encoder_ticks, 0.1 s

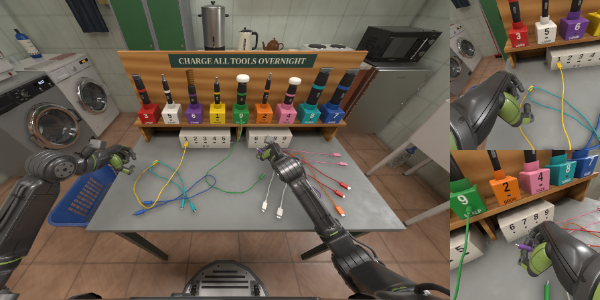R joints 18 24 -25 113 0 -67 92, 560 -153 66, 51 51 -69, 74 -68 4, 0, tips 18 35 106, 19 56 107, 7 43 64, -10 41 57, -22 41 52. L joints 1 52 12 120 56 -71 44, 454 336 114, 16 -43 -89, -96 -29 -3, 17, tips 18 -25 106, 17 -69 108, 6 -44 74, -10 -40 66, -21 -39 60. Torso joints 385. Base. Head 0 46. Camera 102 1 555, 70 0 -72, 0 -100 0
2257,2317,1759,3330,2052,1284,3097,0,18,35,106,19,56,107,7,43,64,-10,41,57,-22,41,52,2060,2638,2182,3415,2685,1236,2552,17,18,-25,106,17,-69,108,6,-44,74,-10,-40,66,-21,-39,60,385,0,0,2048,2048,2570

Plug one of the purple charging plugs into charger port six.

2257,2317,1759,3329,2052,1284,3097,0,20,49,98,22,43,98,7,44,63,-11,42,56,-22,42,51,2060,2638,2182,3415,2685,1236,2552,17,17,-24,106,17,-69,108,6,-44,74,-10,-40,66,-22,-40,59,385,0,0,2048,2047,2569
